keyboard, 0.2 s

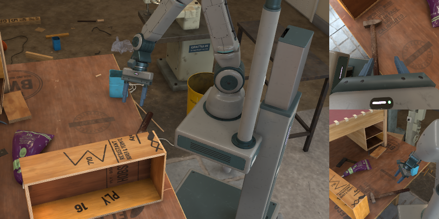R -63 1011 1410, -14 86 -49, -96 0 28, 59. Camera 1137, 3 59 80, 100 -6 0

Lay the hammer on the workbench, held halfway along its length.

> d13 f23 s40 k7 j2
